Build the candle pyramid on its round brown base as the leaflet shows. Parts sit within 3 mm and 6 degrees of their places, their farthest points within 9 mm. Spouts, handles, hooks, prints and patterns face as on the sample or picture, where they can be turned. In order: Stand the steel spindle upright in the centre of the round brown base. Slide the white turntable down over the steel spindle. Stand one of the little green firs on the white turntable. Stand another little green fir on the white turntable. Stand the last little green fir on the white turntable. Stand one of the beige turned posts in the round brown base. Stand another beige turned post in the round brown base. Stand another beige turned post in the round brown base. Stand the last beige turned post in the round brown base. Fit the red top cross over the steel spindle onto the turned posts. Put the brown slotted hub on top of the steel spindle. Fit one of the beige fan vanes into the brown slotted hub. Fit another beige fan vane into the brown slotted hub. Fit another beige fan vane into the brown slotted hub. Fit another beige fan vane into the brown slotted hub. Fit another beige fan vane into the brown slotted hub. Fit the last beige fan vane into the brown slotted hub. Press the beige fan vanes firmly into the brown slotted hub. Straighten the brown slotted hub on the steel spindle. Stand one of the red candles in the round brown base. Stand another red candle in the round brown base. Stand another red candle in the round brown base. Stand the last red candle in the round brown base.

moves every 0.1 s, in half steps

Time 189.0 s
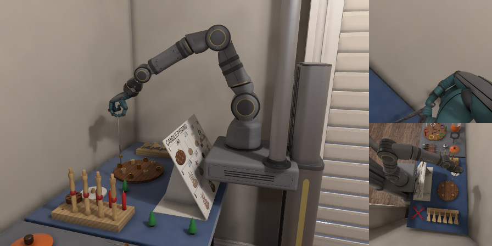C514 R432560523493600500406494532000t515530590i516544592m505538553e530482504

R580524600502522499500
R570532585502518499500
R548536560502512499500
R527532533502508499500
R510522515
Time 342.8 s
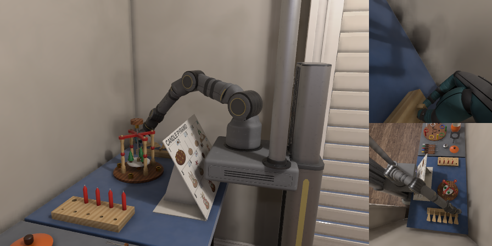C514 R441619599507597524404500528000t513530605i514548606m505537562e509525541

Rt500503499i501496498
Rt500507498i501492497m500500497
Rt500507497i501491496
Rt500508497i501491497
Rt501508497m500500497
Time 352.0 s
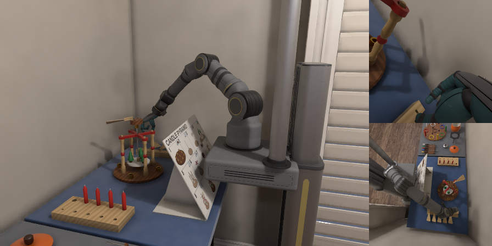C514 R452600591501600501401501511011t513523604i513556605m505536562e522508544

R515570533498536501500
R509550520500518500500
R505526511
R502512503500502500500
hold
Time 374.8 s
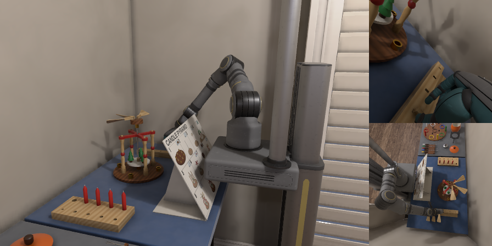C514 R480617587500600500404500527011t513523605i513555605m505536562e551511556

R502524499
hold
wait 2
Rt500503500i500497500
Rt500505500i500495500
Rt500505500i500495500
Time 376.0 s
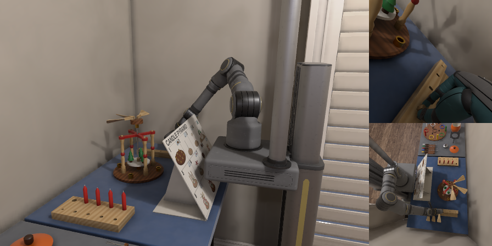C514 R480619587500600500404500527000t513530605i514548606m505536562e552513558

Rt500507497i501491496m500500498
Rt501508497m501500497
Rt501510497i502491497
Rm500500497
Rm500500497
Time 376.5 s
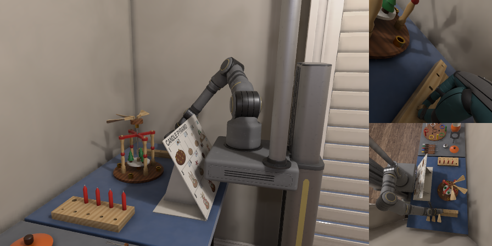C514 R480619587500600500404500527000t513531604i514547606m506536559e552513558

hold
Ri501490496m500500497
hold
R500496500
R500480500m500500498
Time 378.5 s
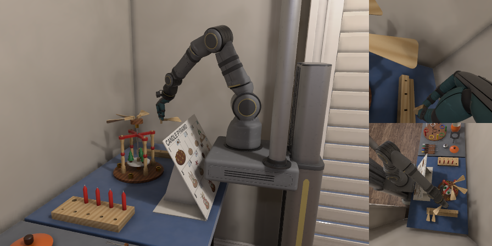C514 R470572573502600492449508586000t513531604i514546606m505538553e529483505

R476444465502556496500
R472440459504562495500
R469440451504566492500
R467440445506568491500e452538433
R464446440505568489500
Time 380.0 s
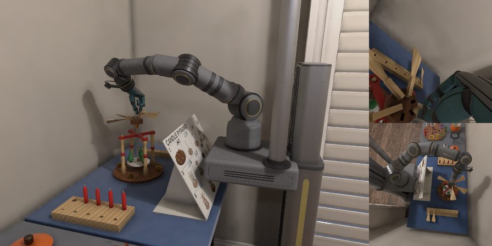C514 R449558538510599490564501577000t513531604i514546606m505538553e501510487

R501500502500500500500
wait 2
R501502502502506499500
R501506502502510496500
R499510503502512496500
R499512503
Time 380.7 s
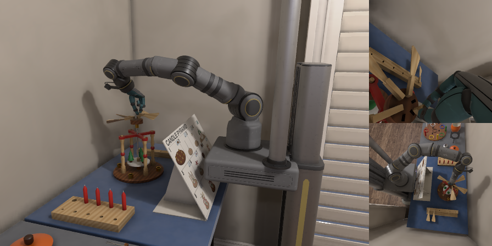C514 R449559538511599491568499574000t513531604i514546606m505538553e499512488

R501510502
R501510502
R500506500
hold
hold
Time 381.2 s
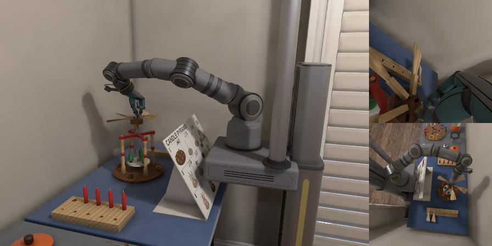C514 R449561538511599491569499573000t513531604i514546606m505538553e499512488

hold
R503502501506500506500t502513496i502487496
R504502499510500510500t502514495i502486495
R505502497511500512500
R506504498510500510500
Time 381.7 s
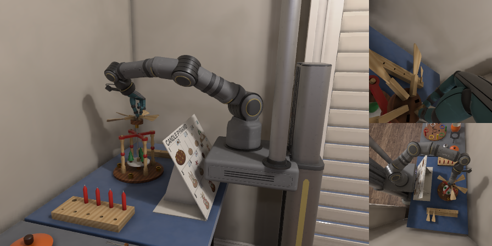C514 R450561537506600495569499573000t513531604i513547606m505538553e501510484

R503510501507500507500m500500499
R501516502
R498520501
R499520503
R499516503
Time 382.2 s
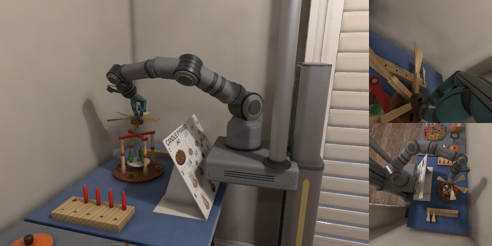C514 R450563537503600499569499573000t512532604i513547606m505538552e502510482

hold
R498508501
hold
hold
hold
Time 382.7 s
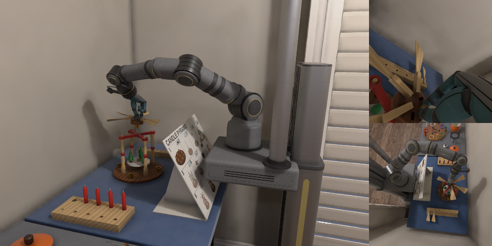C514 R450564537503600499569499573000t512532604i513547606m505538552e502510482

R499502503t502508498i502491497
R501498502500500500500t500501500i500498500
Rt500499500i500501500
Rt500499500i500501500
R499500503t500498499i500501499
Rt500498499i499505500
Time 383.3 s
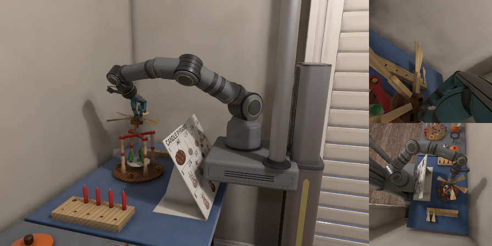C514 R450564537503600499569499573001t512528605i514546606m505538552e502510481

Rt501495500i499510499m500499503
Rt501495500i499511498m500499505
Rt501497500i500506498
Rt500501500i500501499
Rm500499503
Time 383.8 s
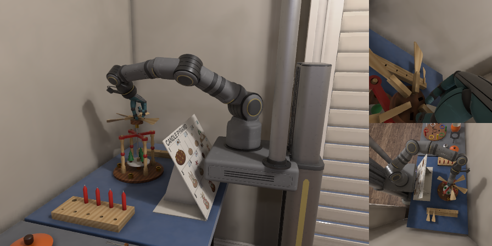C514 R450564537503600499569499573009t513524604i513555605m505536557e502510481

Rm500499503
Rm500499503
Rm500500502
R501498502t500497500i500502500m500500502
R501484502
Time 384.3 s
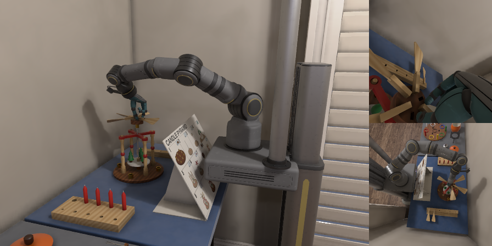C514 R450564537503600499569499573008t513525604i513555605m506535561e502510481

R501464504m500501501
R506452520501494502500m500501501
R515452543499486503500
R528476570499470506500
R540504591500454507500
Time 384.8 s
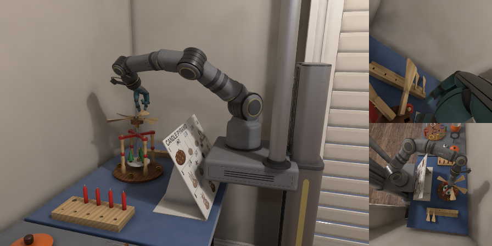C514 R453556546501600499559501580011t513523604i513556605m506536562e505505483

R547532594500440510500e545448496
R547544587498434511500
R544552576497432509500
R540554570498430508500
R540556562498430508500
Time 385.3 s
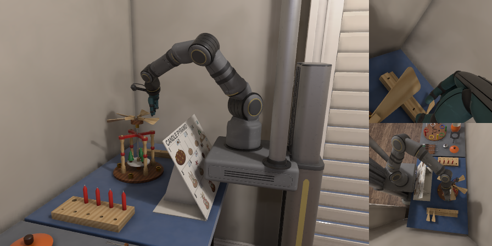C514 R463566564495600495511505599011t513523604i513556605m506536562e515493486

R538556556497430507500
R538556552498432504500
R535556549499434503500
R534552542501440502500
R532546536503446501500
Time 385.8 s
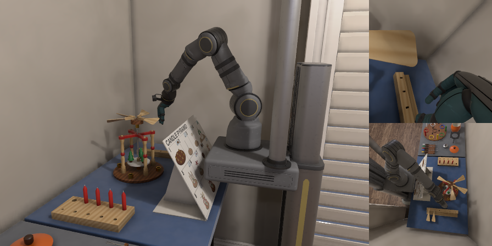C514 R471579575497600492461506592011t513523604i513556605m506536562e524486504

R530542530503452501500
R528538527503456501500
R526536524503460501500
R526538521504462499500
R528540520504462499500
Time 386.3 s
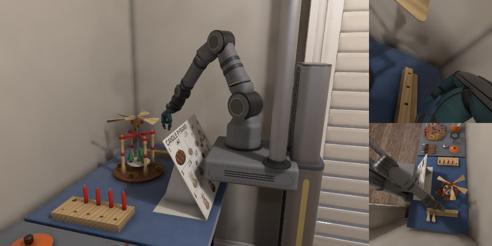C514 R477588580500600494433504574011t513523604i513556605m506536562e534486523

R531544520504460499500
R538554520504454499500
R544564519506448501500
R552572516505446504500
R557574510506446506500
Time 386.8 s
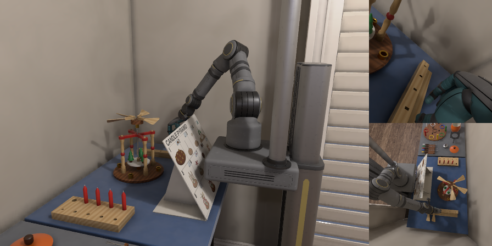C514 R487602584501600498410502544011t513523604i513556605m506536562e553496544

R550564502505458504500
R537548497502472503500
R518528495500486500500
R508514497
R502504499
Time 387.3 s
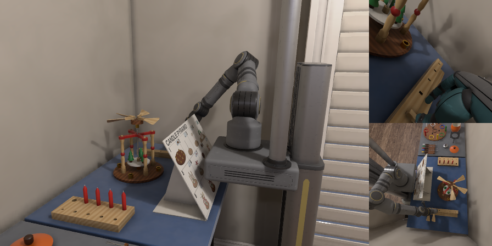C514 R493611584500600500404500528011t513523604i513556605m506536562e566507553

hold
hold
R501518497
R499536496
R501544497
R499538498
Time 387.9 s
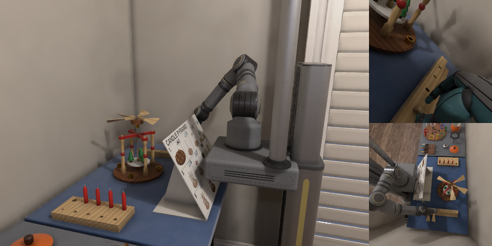C514 R494617584500600500404500528011t513523604i513556605m506536562e566510555

R500524500
hold
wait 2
Rt500503500i500499500
Rt500505500i500497500
hold
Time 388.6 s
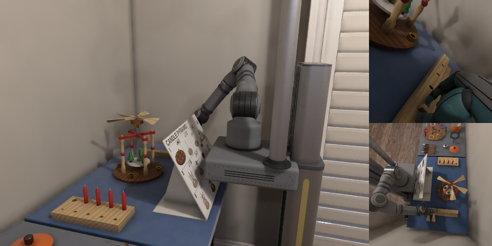C514 R494619583500600500404500528008t513525604i513555605m506536562e565513557

Rt500504500i500496500
Rt500504500i500496500
Rt500504500i500496500
Rt500504500i500496500
Rt500504500i500496500
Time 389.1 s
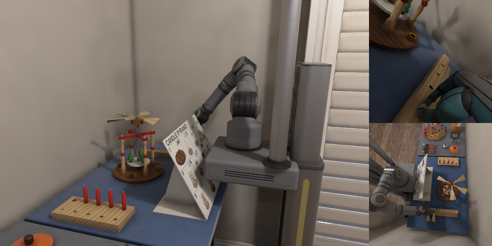C514 R494619583500600500404500528000t513531605i513550605m506536562e565512557

Rt500500499i500498500
Rt500504499i500496499
Rt500508497i501493497m500500498
Rt501508497m500500497
Rt501508497i501492497
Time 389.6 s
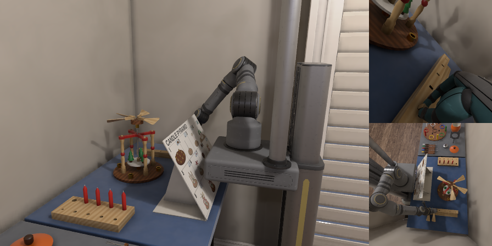C514 R494619583500600500404500528000t513532604i513548605m506536561e565513557

Rm500500497
Rm500500497
hold
hold
R499480498m500500497
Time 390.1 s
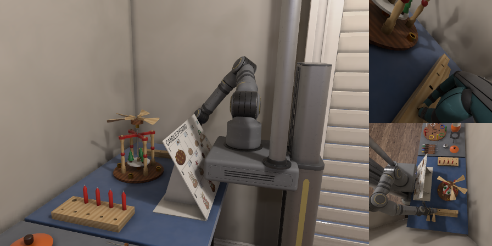C514 R494619583500600500404500528000t513532604i513548605m506536557e565513557

R496460501
R486440505500504500500
R473428506499510498500
R455410504497518495500t501507498m500501498
R442394500496528491500
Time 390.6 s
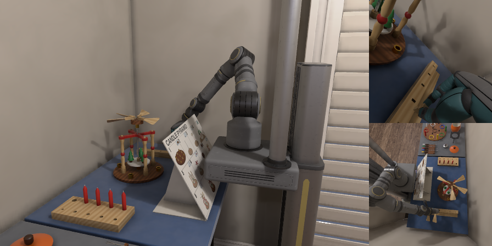C514 R488603584502600499406502535000t513532604i513548605m506537553e561502550

R434384492495536489500
R431380484495540489500
R434386474496542491500
R437392468497542492500
R443404462499540496500
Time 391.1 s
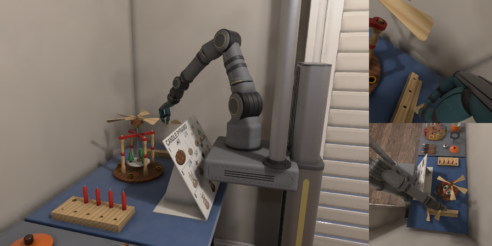C514 R474578579508599494422510562000t513532604i513548605m506538553e541485526

R446412457501538497500
R449420450503538501500
R449424443506536501500
R450428433507536503500
R448434424509534503500
